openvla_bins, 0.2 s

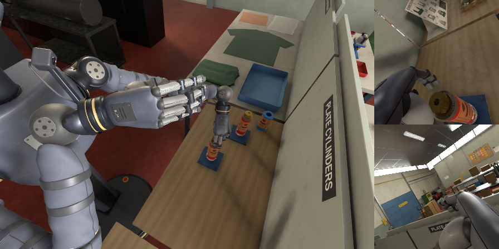R -22 -85 345, 62 -48 62, 76 19 -62, 96, tips 15 -12 123, 21 106 124, 4 106 125, -13 107 122, -28 104 102. L 139 68 849, -2 62 78, 4 -78 62, 71, tips 16 -4 125, 24 -91 126, 6 -89 126, -10 -40 66, -21 -39 60. Base. Camera 918, 2 -62 -79

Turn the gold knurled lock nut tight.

128 128 128 128 128 128 255 128 128 128 128 128 128 128 128 128 128 128 128 128 128 128 128 128 128 129 116 112 175 127 125 128 128 130 128 128 132 128 128 128 128 128 128 128 128 128 128
